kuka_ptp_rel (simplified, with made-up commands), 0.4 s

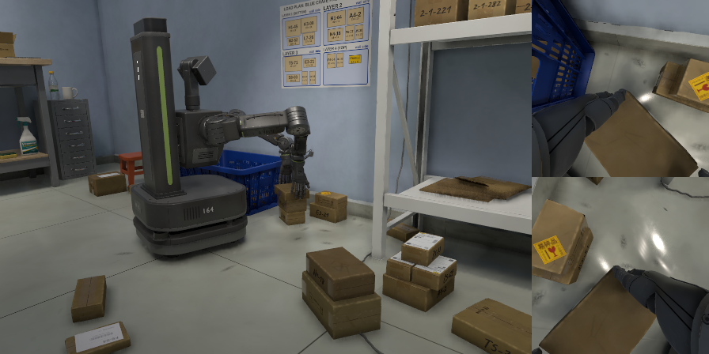R joints 100 32 -126 94 -79 51 -21, 527 -103 195, 16 69 -70, -16 -69 -71, 23, tips 55 76 72, 27 108 93, 5 114 99, -17 108 94, -38 92 81. L joints 92 9 -118 68 -69 60 -54, 546 -34 195, -21 -68 -70, -20 -67 71, 20, tips 52 -78 71, 26 -108 93, 5 -114 99, -17 -107 95, -38 -92 81. Torso joints 49. Base. Camera -590 -1636 673, 51 83 -22, 85 -53 -3

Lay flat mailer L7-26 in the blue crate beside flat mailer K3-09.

R: PTP_REL {A1 5.73, A2 2.16, A3 2.44, A4 3.06, A5 3.48, A6 5.42, A7 -0.35}
R: GRIP(21.4)
R: SET_index({index_x 0.4, index_y -1.2, index_z 1.0})
R: SET_middle({middle_x 0.4, middle_y -1.0, middle_z 0.8})
R: SET_ring({ring_x -0.3, ring_y -1.3, ring_z 0.1})
R: SET_little({little_x 0.2, little_y -0.7, little_z 1.1})
L: PTP_REL {A1 5.83, A2 1.66, A3 1.84, A4 3.45, A5 2.65, A6 4.01, A7 1.12}
L: GRIP(21.9)
L: SET_thumb({thumb_x 6.7, thumb_y 4.6, thumb_z 2.3})
L: SET_middle({middle_x 0.0, middle_y -1.3, middle_z -0.5})
L: SET_ring({ring_x -0.8, ring_y -4.4, ring_z -2.4})
L: SET_little({little_x -0.9, little_y -1.1, little_z -0.7})
SET_torso({t1 1.1})
